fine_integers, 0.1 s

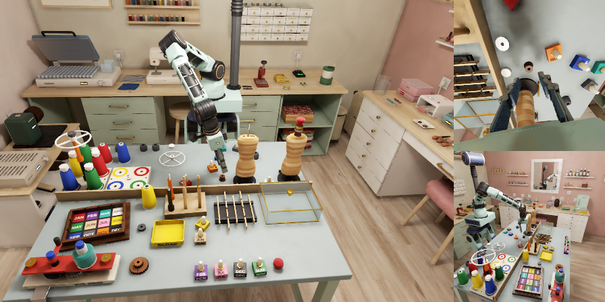R 552 16 949, -6 24 -97, -98 -21 0, 47. Base. Camera 1508 -73 1683, -82 9 -57, 9 100 3
55231,1577,94883,-23147,18639,2947,4747,0,0,0

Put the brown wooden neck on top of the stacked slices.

54956,1526,93459,-23232,18488,3021,4748,3,-1,0
